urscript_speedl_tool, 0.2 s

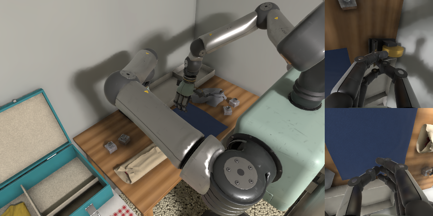R 79 793 830, -17 97 -17, -64 -24 -73, 0, tips 0 -6 144, 23 2 146, 0 8 148, -23 2 146. L -144 754 835, -27 93 27, -65 -38 66, 0, tips 0 0 143, 23 11 140, 0 -13 150, -23 11 141. Base. Camera 886, -2 69 72, 100 3 0

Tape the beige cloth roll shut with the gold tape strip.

speedl(in_tool([0.000, 0.000, 0.000, 0.00, 0.00, 0.00]), a=5) # right
rq_move(255) # right
set_thumb([0.000, 0.000, 0.000]) # right
set_index([0.000, 0.000, 0.000]) # right
set_middle([0.000, 0.000, 0.000]) # right
set_ring([0.000, 0.000, 0.000]) # right
speedl(in_tool([0.001, 0.024, 0.009, 0.31, 0.03, 0.01]), a=5) # left
rq_move(255) # left
set_thumb([0.000, 0.000, 0.000]) # left
set_index([0.000, 0.000, 0.000]) # left
set_middle([0.000, 0.000, 0.000]) # left
set_ring([0.000, 0.000, 0.000]) # left
set_base([0.000, 0.000, 0.00])
